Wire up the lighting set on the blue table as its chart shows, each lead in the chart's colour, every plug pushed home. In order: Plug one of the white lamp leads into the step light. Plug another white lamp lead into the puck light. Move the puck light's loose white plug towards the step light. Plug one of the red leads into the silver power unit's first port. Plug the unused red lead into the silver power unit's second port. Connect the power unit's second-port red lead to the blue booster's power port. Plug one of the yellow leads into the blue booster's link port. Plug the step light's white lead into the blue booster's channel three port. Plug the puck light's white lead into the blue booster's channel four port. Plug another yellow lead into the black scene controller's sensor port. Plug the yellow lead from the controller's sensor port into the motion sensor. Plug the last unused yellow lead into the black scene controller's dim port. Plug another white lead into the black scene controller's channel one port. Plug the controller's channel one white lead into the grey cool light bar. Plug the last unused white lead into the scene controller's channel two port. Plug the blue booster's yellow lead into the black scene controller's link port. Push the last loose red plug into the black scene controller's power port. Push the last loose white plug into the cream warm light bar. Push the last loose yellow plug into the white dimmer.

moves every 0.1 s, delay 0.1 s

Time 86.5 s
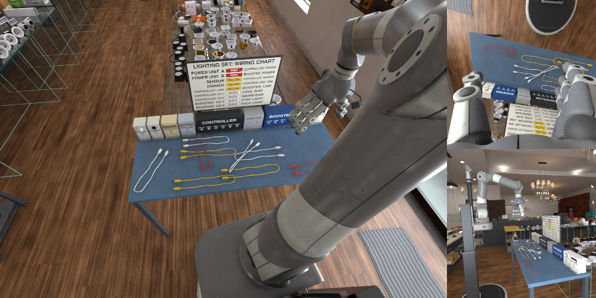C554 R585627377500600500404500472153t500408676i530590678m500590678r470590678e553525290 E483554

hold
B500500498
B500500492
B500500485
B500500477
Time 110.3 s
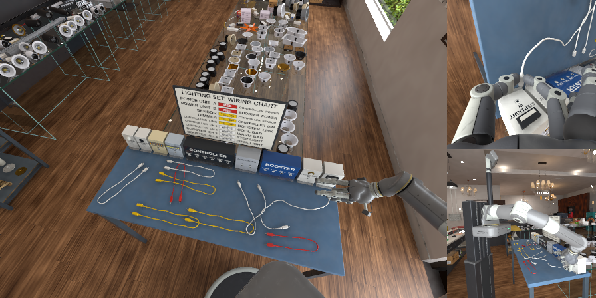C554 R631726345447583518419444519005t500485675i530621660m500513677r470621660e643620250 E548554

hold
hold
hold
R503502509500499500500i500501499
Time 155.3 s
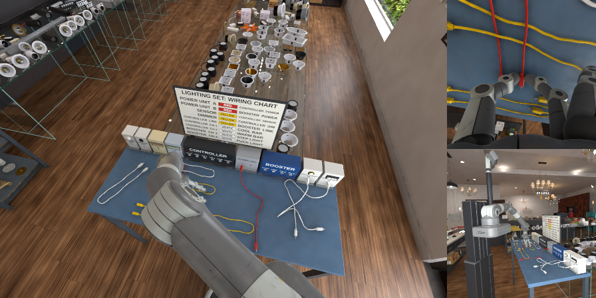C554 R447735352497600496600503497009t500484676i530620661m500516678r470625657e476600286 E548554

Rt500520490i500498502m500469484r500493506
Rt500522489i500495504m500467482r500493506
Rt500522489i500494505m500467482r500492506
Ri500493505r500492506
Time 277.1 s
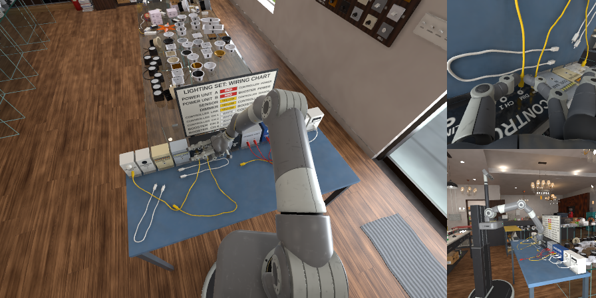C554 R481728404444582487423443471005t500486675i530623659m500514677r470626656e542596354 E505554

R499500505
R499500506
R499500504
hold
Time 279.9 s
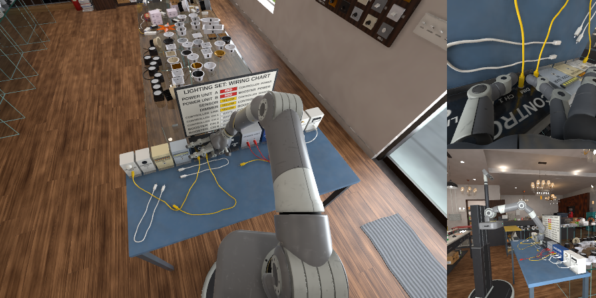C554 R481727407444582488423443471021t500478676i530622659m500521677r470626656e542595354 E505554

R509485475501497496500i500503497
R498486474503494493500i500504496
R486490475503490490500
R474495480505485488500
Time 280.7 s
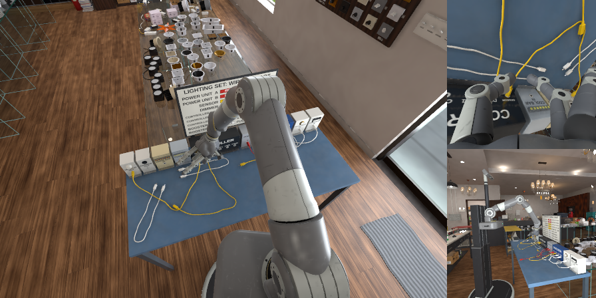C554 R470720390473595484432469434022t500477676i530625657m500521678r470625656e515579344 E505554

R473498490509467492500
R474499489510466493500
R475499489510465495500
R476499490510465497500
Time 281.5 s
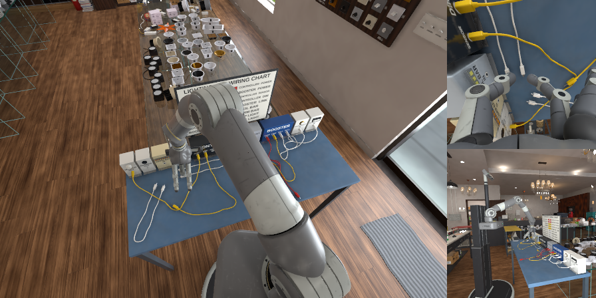C554 R450721382496600499520500402022t500477676i530625656m500521678r470625656e498578336 E505554

R496508498502494501500
R498505498501498501500
hold
hold
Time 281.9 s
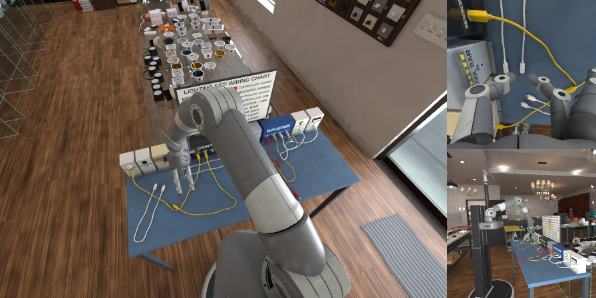C554 R448724381495600502530503405022t500477676i530625656m500521678r470625656e497579336 E505554

hold
hold
R502506500500499500500
R504513501
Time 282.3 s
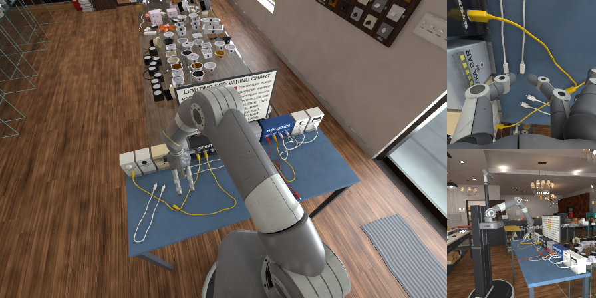C554 R448724381495600502530503405022t500477676i530625656m500521678r470625656e497580337 E505554

R505515501500498500500e503511507
R504515500e506511508
R503516500e503513507
R501516500
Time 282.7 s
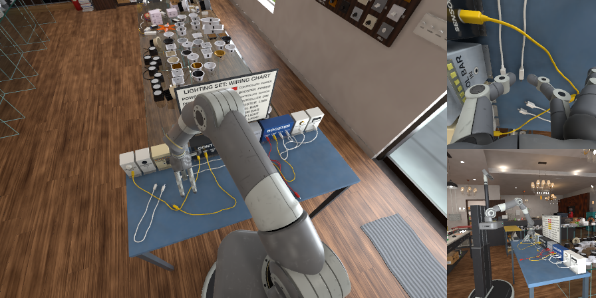C554 R449731381495600502532503405022t500477676i530625656m500521678r470625656e499585340 E505554

R500513500
R500508499
R501503499
Rm500501500
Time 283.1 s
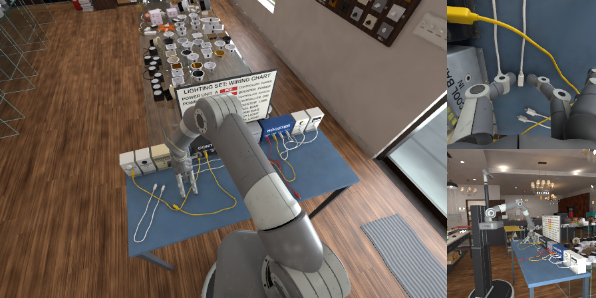C554 R449735381495600502532503405021t500477676i530625656m500520678r470625656e498588341 E505554

hold
R500502501m500502501
Rm500502501
Rt500504500m500498501
Rm500497501
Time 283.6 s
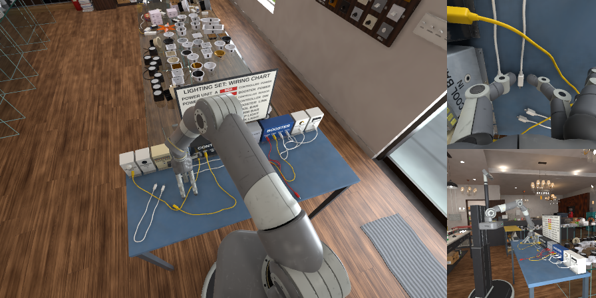C554 R449736381495600501532503405021t500477676i530625656m500521677r470625656e498588341 E505554

Rt500504500
Rt500504500m500496500
Rt500504500m500496500
Rt500504500m500496500
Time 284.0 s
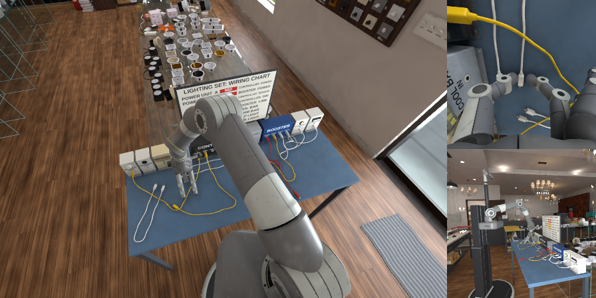C554 R449735381495600501532503405013t500482676i530625656m500518678r470625656e498588341 E505554

Rt500504500m500496500
Rt500504500m500496500
Rt500501500m500499500
Rt500508497i500496503m500487495r500496504
Rt500516492i500493506m500475488r500493506
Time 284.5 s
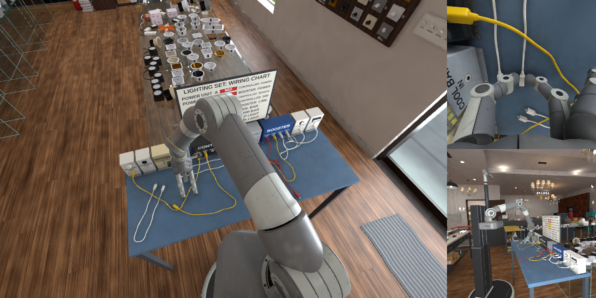C554 R449735381495600502532503405008t500484676i530624657m500516678r470625657e498588341 E505554

Rt500522488i500493506m500467482r500493506
Rt500521489i500492506r500492506
Rt500521489i500492506m500468483r500492506
Rt500521490i500492506r500492506
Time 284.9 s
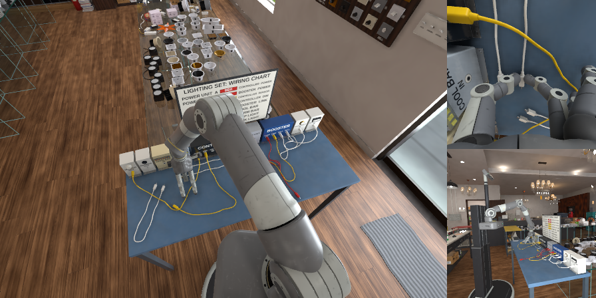C554 R449736381495600502532504405005t500486675i530615665m500514677r470615665e498588341 E505554

Ri500492505r500492505
Ri500492505r500492505
R501500499i500492505r500492505
R501494499i500492505r500492505
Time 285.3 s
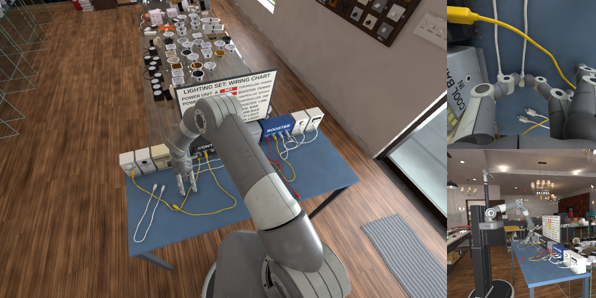C554 R450736381495600502532503405005t500486675i530605671m500514677r470606671e498588341 E505554

R501486500i500492504r500493504
R502475501499502500500
R505469501498505499500i500496502
R510470504496510499500i500497501r500498501
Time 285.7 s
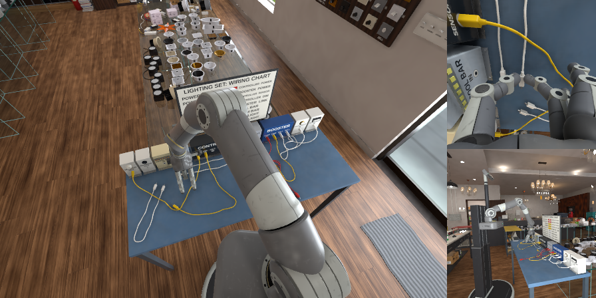C554 R451726381495600501529502404005t500486675i530597675m500514677r470599675e501580339 E505554

R516476505493516498500
R522485508491522499500
R526492509489526500500
R528495510489527500500
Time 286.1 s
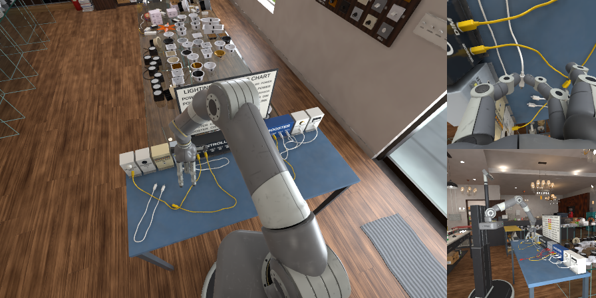C554 R460718384495599490497489401005t500486675i530595676m500514677r470598675e509578341 E505554

R528496509489526501500
R527499509489526503500
R528500509490527504500e528505511
R529501509490527505500
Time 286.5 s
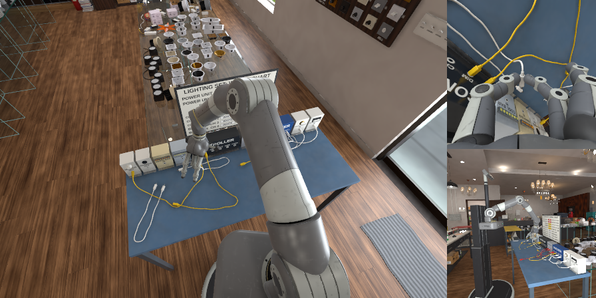C554 R472717388484596478458473413005t500486675i530595676m500514677r470598675e521580346 E505554

R528502508491526506500
R529504508492526507500
R529506508493527508500
R529508508494527509500
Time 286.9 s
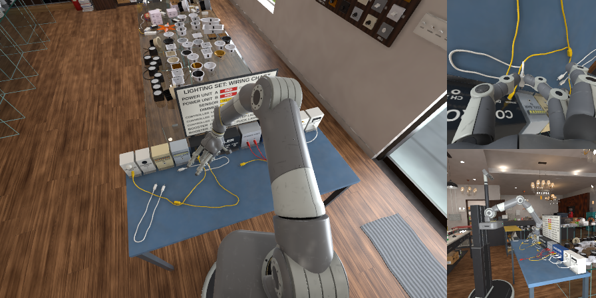C554 R484719392465591476430458442005t500486675i530595676m500514677r470598675e538582350 E505554

R527509507494525509500
R523511507496521508500
R518513506497517506500
R511511505499511504500
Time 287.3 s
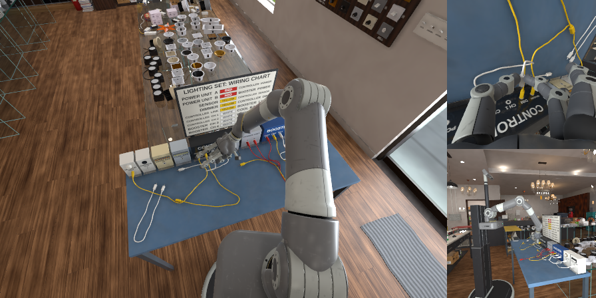C554 R494724395448584485421446471005t500486675i530595676m500514677r470598675e555587351 E505554

R505509503500506503500e509508501
R502505501e502504501
R501502500e501501500
Re501500500
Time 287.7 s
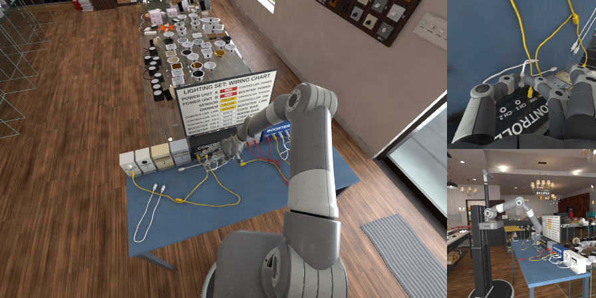C554 R495726396445583488421444475005t500486675i530595676m500514677r470598675e558589351 E505554

R501500500
hold
R500500500i500509496r500510494
Ri500514493r500514492
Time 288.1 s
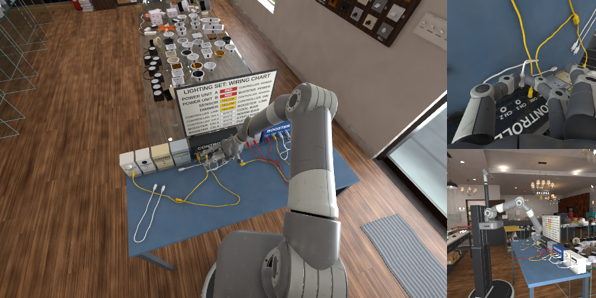C554 R495726396445583488421444475005t500486675i530597675m500514677r470599675e558590351 E505554

Ri500514492r500514492
Ri500513491r500513491
Ri500513491r500510492
Ri500513491r500505496
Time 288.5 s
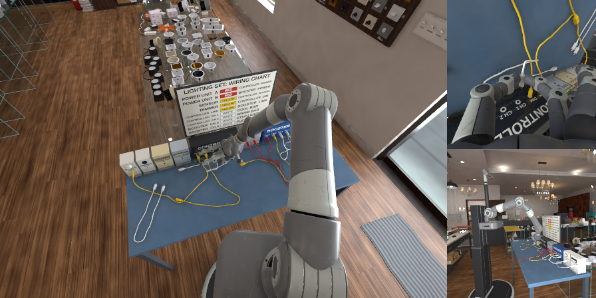C554 R495726396445583488421444475005t500486675i530614665m500514677r470615665e558589351 E505554

Ri500509493r500505496
Ri500507494r500505496
hold
hold
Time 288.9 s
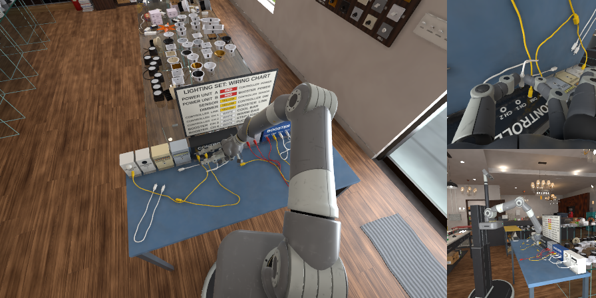C554 R495726396445583488421444475005t500486675i530623659m500514677r470620662e558590351 E505554

hold
hold
R497502510r500506494
R494505520
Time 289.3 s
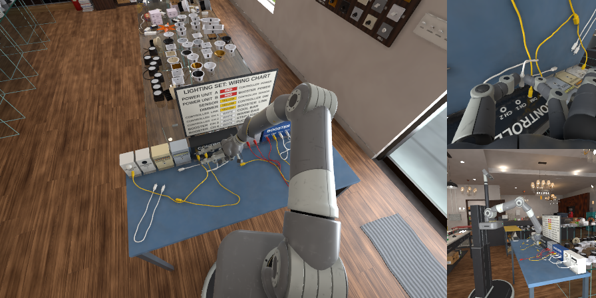C554 R494726398445583488421444475005t500486675i530625657m500514677r470621660e557591352 E505554

R493506523500500501500
R493505522500499501500r500506495
R496503517
R496501511r500504496
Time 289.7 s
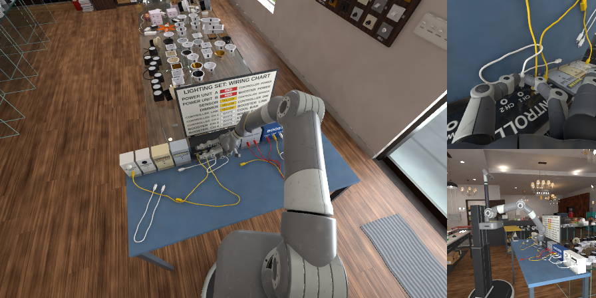C554 R492729407444582487422443474005t500486675i530625657m500514676r470625656e553598354 E505554

R498500506
R499500504
R499500503
R499499503
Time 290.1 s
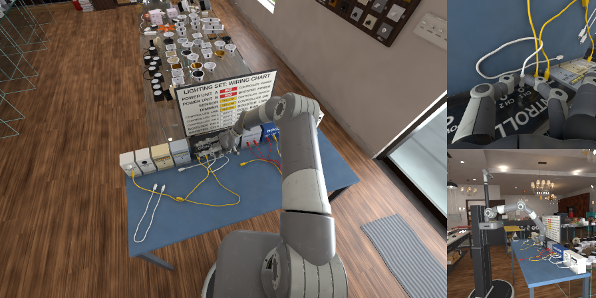C554 R491729409444582487422443474005t500486675i530625657m500514676r470627655e552600355 E505554

R499499504
R499499505501501501500
R499500504
R499500503501500500500
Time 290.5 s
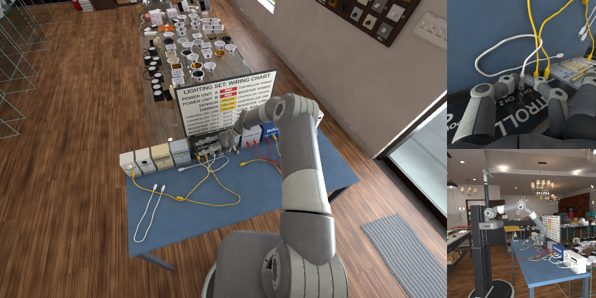C554 R491729411444582488422443475005t500486675i530625657m500514676r470627655e552600355 E505554

hold
hold
hold
R499500504
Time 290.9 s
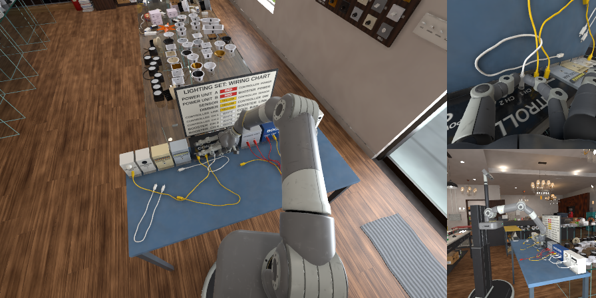C554 R491729411444582488422443474005t500486675i530625657m500514676r470627655e552600355 E505554

R498499505
R497499507501500500500
R497500508
R497500508
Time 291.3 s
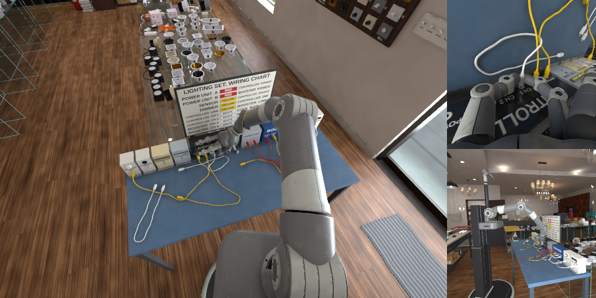C554 R491729412444582487422443474005t500486675i530625657m500514676r470627655e551601355 E505554

R497499508
hold
R498500504501500501500
R499500502500500501500
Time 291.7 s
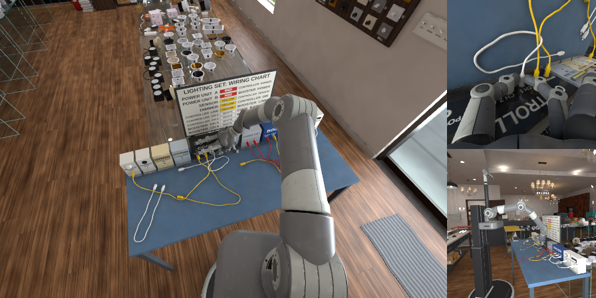C554 R490728412444582489422443474005t500486675i530625657m500514676r470627655e552601355 E505554

R499500501499500500500
R499500500
hold
R500500501
hold
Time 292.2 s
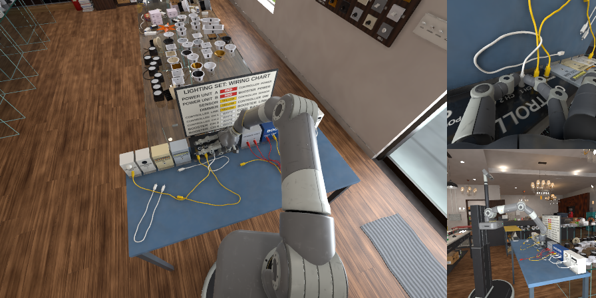C554 R491728412444582488422443474005t500486675i530625657m500514676r470627655e552601355 E505554

Rt500516493m500476489
Rt500506498i500501500m500491497
R500500500t500499500m500501500
Rt500498500m500502500
Rt500497500m500503500
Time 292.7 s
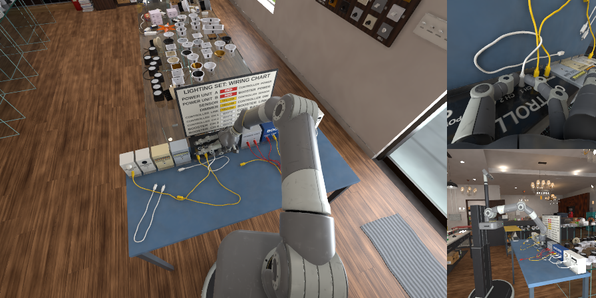C554 R491728412444582488422443474010t500483675i530625657m500517677r470627655e552601355 E505554

Rt500496500m500503500
R499500500t500493500m500505500r500499501
Rm500504501
hold
Rr500499501
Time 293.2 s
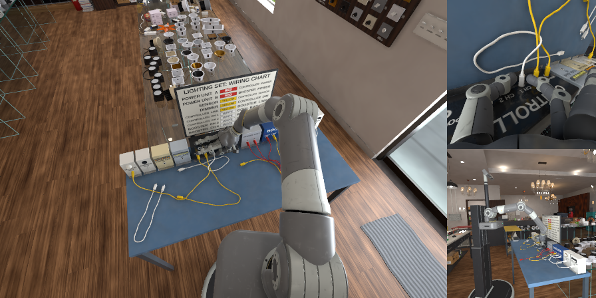C554 R490728412444582488422443474022t500477676i530625657m500521678r470626656e552601355 E505554

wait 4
R500500499
R504497496
R508492491
R510487481500499499500
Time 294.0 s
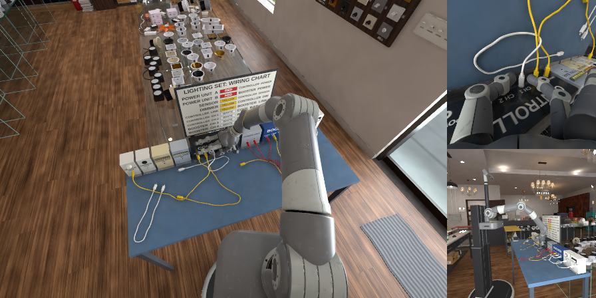C554 R492727410444582488422443474022t500476676i530625657m500522678r470625656e554598354 E505554

R508486472502498499500
R494490466504497498500
R479495463505497497500e491472492
R461499468508495496500
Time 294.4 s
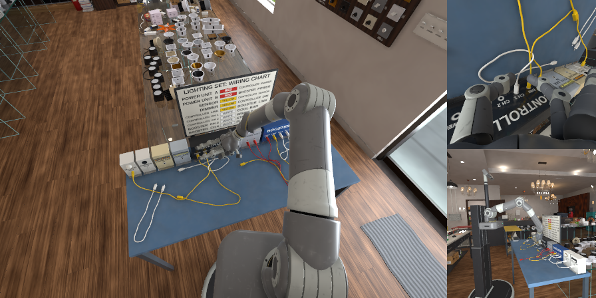C554 R491723398446584491421446470022t500476676i530625657m500522678r470625656e555585350 E505554

R450502476510494495500
R445504486510494495500
R442504495510494496500
R442505504510494497500
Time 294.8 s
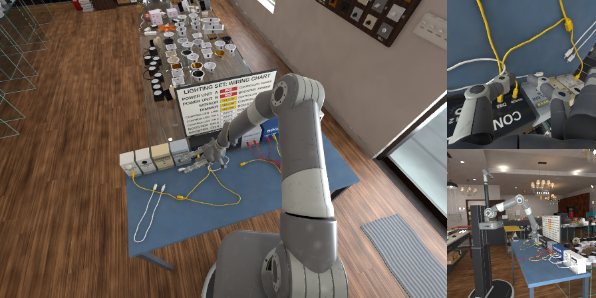C554 R469724389453588499421457455022t500476676i530625657m500522678r470625656e538582350 E505554

R445507510510495498500
R456511511508496499500
R468515509506496499500
R482515507504498500500
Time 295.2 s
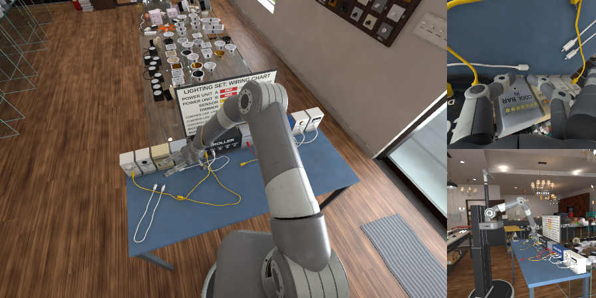C554 R447728393455589506424466444022t500476676i530625657m500522678r470625656e521588349 E505554

R493513504
R499510501501500500500
R501507500
R501504500
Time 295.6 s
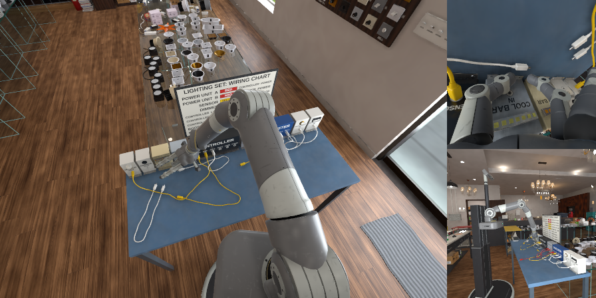C554 R443733394455589508425468442022t500476676i530625657m500522678r470625656e519593350 E505554

hold
R500501500t500499501
hold
R500501499
R501501496t500498501
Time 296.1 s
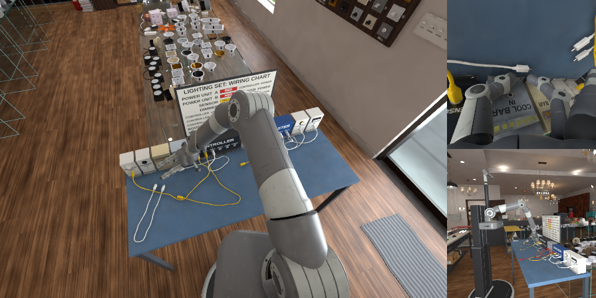C554 R444734395455589509425468442021t500477675i530625657m500522678r470625656e519593350 E505554

R502501491
R504501482
R505501476t500498501
R506501473
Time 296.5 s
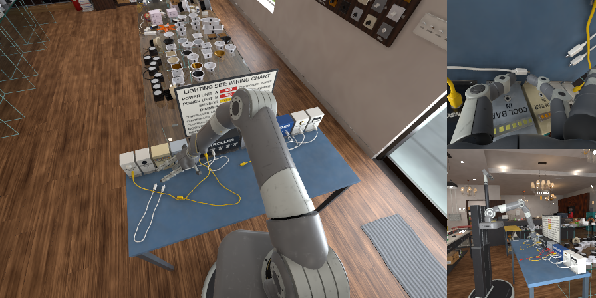C554 R445734388455589509425468442022t500477676i530625657m500522678r470625656e521590350 E505554

R506501474t500497501
R504502480
R503502487
R502500493499500499500
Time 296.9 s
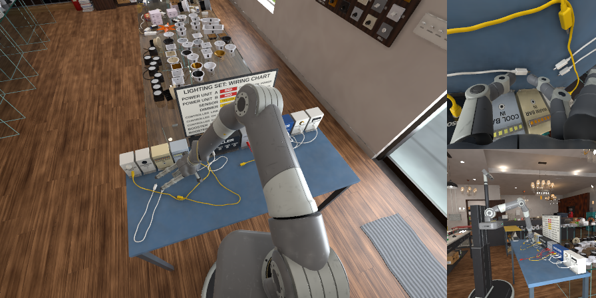C554 R447734380455589509425468442022t500476676i530625657m500522678r470625656e524588350 E505554

R501498497498499497500
R499495499498498494500
R498491500498498491500t500499500e458481480
R498488501498498490500t500501499e451480474
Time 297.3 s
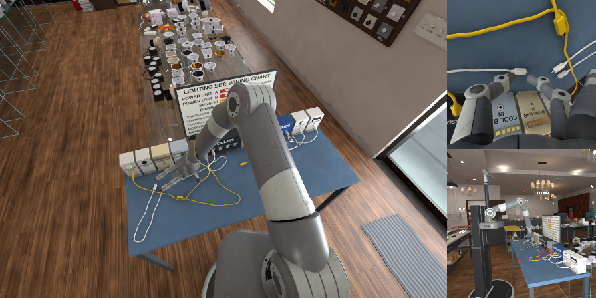C554 R447732378463593506424473441024t500474677i530625657m500522678r470625656e513582345 E505554

R499487501497498489500e453484472
R499487502497498488500
R499487501497499488500t500501500
R497488500498499488500
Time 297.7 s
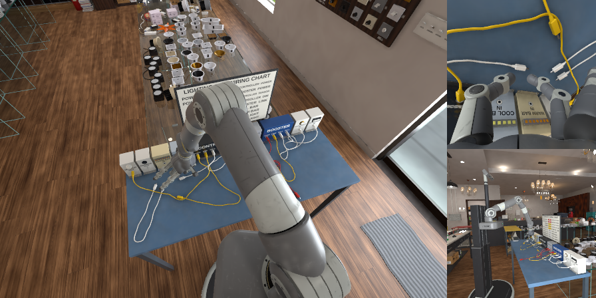C554 R447726379478598500422483440023t500476676i530625657m500522678r470625656e495577334 E505554

R497489501498499489500
R499492500498499492500
R500495500499499495500
hold
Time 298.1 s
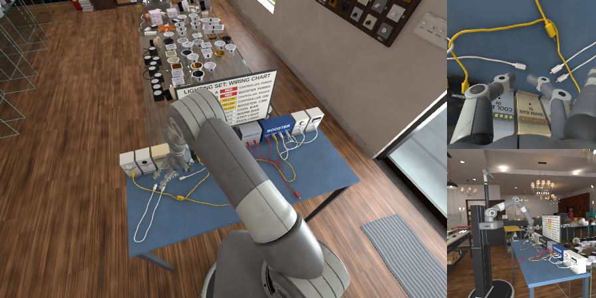C554 R447723379490599498421491439022t500476676i530625657m500522678r470625656e487577327 E505554

hold
hold
R501500501500496499500
R500500500501490499500
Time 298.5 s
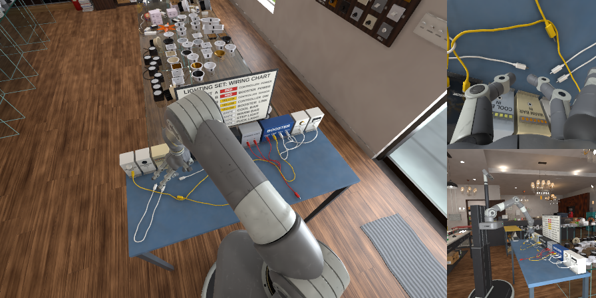C554 R447723379491600498423492437022t500476676i530625657m500522678r470625656e486577327 E505554

R500501499502481499500
R500501499502473498500
R500501499502468498500
R499501499503464499500e503501503
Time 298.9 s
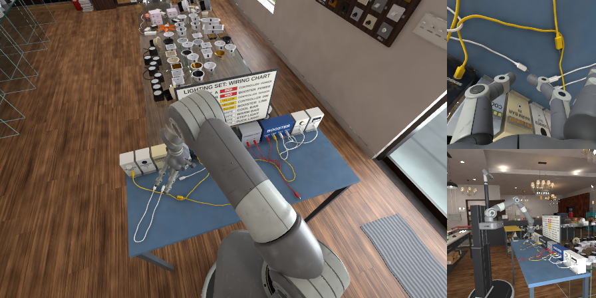C554 R446723378494600498452495412022t500476676i530625657m500522678r470625656e488578329 E505554

R500501499504462499500
R500501498504463499500
R500501499503467500500
R500501499503471500500e513500510
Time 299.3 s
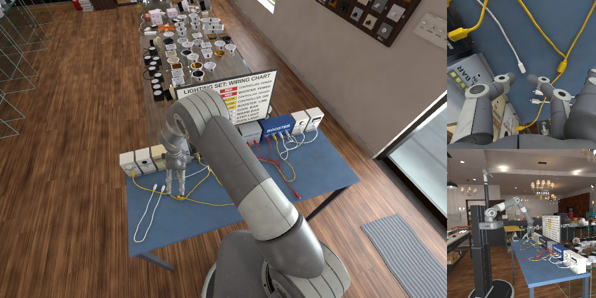C554 R446724378496600501507501400022t500476676i530625657m500522678r470625656e490578331 E505554

R500501500502479500500
R500500500501488501500e512501508
R500500500501494501500
hold
